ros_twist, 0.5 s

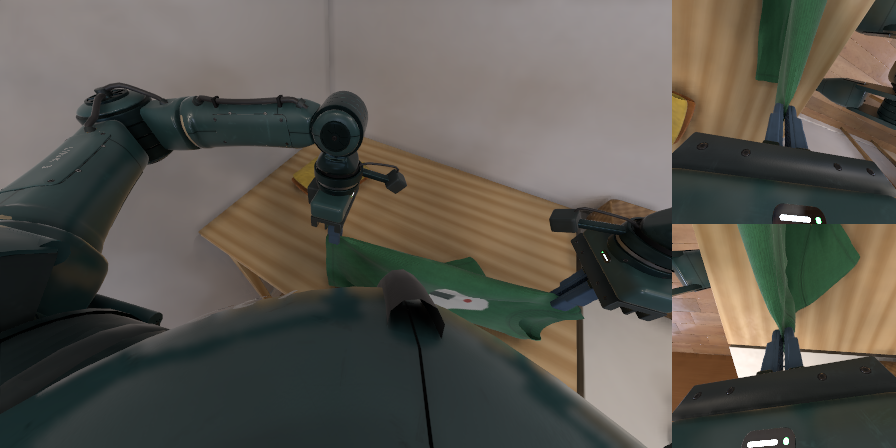R 306 -298 922, -10 1 -100, 99 -9 -10, 4. L 336 78 925, -10 0 -99, -99 8 10, 5. Base. Head 14 53. Camera 102 18 1276, 59 15 -79, 25 -97 0

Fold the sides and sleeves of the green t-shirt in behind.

right_twist: {linear: {x: 0.046, y: -0.005, z: -0.041}, angular: {x: 0.03, y: 0.13, z: 0.02}}
right_gripper: {position: 0.000}
left_twist: {linear: {x: 0.046, y: -0.004, z: -0.042}, angular: {x: 0.00, y: 0.12, z: 0.00}}
left_gripper: {position: 0.007}
cmd_vel: {linear: {x: 0.000, y: 0.000}, angular: {z: 0.000}}
head: {pan: 0.00, tilt: 0.00}
